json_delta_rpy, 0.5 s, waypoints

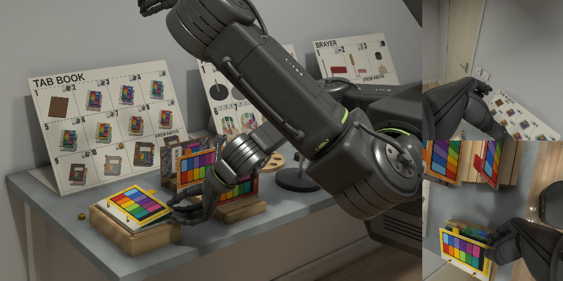R 537 113 79, 74 59 -33, -5 -44 -90, 7, tips 13 31 104, 18 51 105, 6 50 106, -10 46 102, -23 48 92. L 628 49 490, 65 -54 -53, -63 -77 0, 81, tips 13 10 103, 18 -89 104, 3 -90 105, -11 -90 102, -24 -88 86. Base. Camera -226 922 643, 60 -72 -35, -76 -65 4

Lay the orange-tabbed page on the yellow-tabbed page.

{"right": {"position": {"x": -24.7, "y": -22.0, "z": 51.1}, "rotation": {"roll": -4.8, "pitch": -3.0, "yaw": 5.3}, "grip": 0.13, "thumb": {"thumb_x": -1.0, "thumb_y": -3.0, "thumb_z": 1.0}, "index": {"index_x": 0.0, "index_y": -0.3, "index_z": -0.1}, "middle": {"middle_x": -2.2, "middle_y": 1.1, "middle_z": -1.0}, "ring": {"ring_x": 0.0, "ring_y": 6.0, "ring_z": 0.0}, "little": {"little_x": 0.0, "little_y": 6.0, "little_z": 0.0}}, "left": {"position": {"x": -0.1, "y": -0.1, "z": 0.1}, "rotation": {"roll": 0.0, "pitch": -0.1, "yaw": 0.0}}}
